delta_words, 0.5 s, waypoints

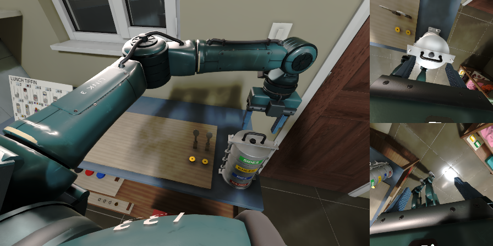R 448 235 0, -1 100 0, 62 1 -78, 110. L 228 316 322, 1 100 0, 98 0 -21, 75. Base. Head 23 43. Camera 614, 0 68 73, 100 0 0

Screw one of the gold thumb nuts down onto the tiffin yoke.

R right 0 L left 92 up 28 away 33 ccw 10 close 31 E499500
